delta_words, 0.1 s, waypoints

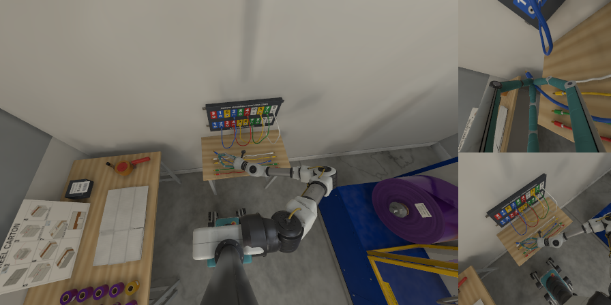R -69 1005 474, -77 39 51, 30 92 -25, 3, tips 0 -10 200, 7 0 196, -6 -2 196. Base. Camera 1138, 0 90 45, 100 0 0

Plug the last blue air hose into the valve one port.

R left 10 up 20 away 23 tipnear 2 cw 17 open 8t500501500i482493492m518495492 B500500500
